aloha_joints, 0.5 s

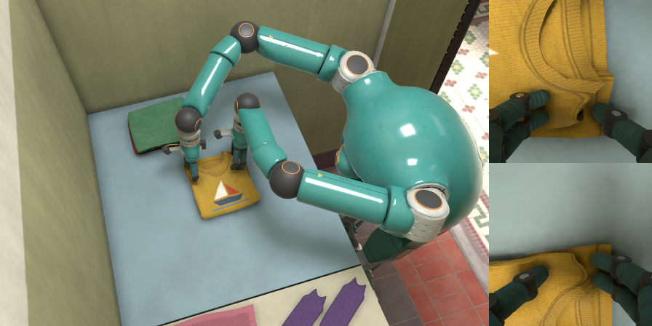R joints 117 62 -98 88 -77 69 -42, 581 -191 24, 6 5 -100, 1 -100 -5, 44, tips 0 -31 146, 12 30 147, -12 31 147. L joints 125 2 -86 66 -93 84 -5, 442 -200 23, 20 8 -98, -9 -99 -10, 43, tips 0 30 145, 12 -29 147, -12 -30 147. Torso joints 397. Base. Camera 598 665 1340, -11 -53 -84, -97 23 -2
[2.173, 0.035, -1.499, 1.160, -1.618, 1.473, -0.085, 0.34, 0.000, 0.030, 0.145, 0.012, -0.029, 0.147, -0.012, -0.030, 0.147, 2.047, 1.074, -1.707, 1.533, -1.353, 1.197, -0.738, 0.35, 0.000, -0.031, 0.146, 0.012, 0.030, 0.147, -0.012, 0.031, 0.147, 0.397, 0.000, 0.000, 0.000]

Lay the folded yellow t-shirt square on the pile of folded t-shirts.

[2.167, 0.055, -1.504, 1.190, -1.620, 1.470, -0.075, 0.21, 0.000, 0.021, 0.145, 0.012, -0.020, 0.147, -0.012, -0.022, 0.147, 2.045, 1.059, -1.705, 1.529, -1.355, 1.193, -0.727, 0.21, 0.000, -0.022, 0.145, 0.012, 0.019, 0.147, -0.012, 0.023, 0.146, 0.397, 0.000, 0.000, 0.000]
